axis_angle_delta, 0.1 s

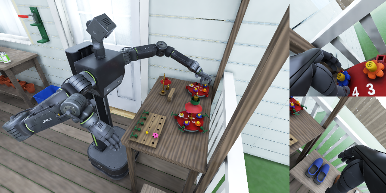R 402 -379 248, -1 0 -100, 99 17 -1, 81, tips 13 -10 103, 18 89 104, 3 90 105, -11 90 102, -24 88 86. L 646 524 75, 16 7 -99, -87 -46 -17, 45, tips 13 -10 104, 20 -67 105, 5 -68 105, -8 -34 56, -18 -33 49. Base. Camera 711 -630 774, -38 68 -62, 88 48 0

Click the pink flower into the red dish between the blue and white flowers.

right position: 0.0 0.0 0.0; rotation: 1.00 -0.08 -0.02 0.1; thumb: 0.0 0.0 0.0; index: 0.0 0.0 0.0; ring: 0.0 0.0 0.0
left position: -0.9 -3.6 2.5; rotation: -0.08 0.26 -0.96 1.9; gripper: 4.5; thumb: 0.0 0.0 0.0; index: 0.0 0.0 0.0; middle: 0.0 -0.1 0.0; little: 0.0 0.0 0.0
base: 0.0 0.0 0.0
